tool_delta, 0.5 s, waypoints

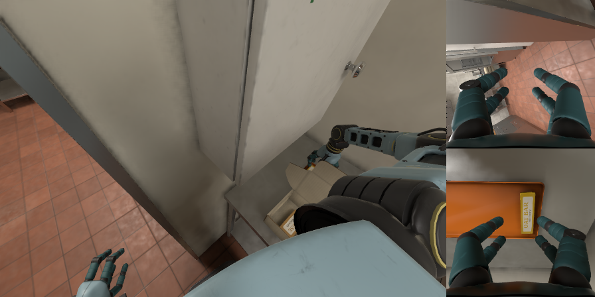R 446 660 433, 0 100 0, -67 0 74, 51, tips 19 -34 131, 19 34 131, -19 34 131, -19 -34 131. L -317 598 58, -5 58 82, 4 82 -58, 40, tips 19 28 131, 19 -28 131, -19 -28 131, -19 28 131. Base. Head -31 50. Camera 754, 0 77 64, 100 0 0

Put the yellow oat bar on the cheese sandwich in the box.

R500510562500500498501t500500500i500500500m500500500r500500500 L500500500500500500501t500500500i500500500m500500500r500500500 B500500500 E501500
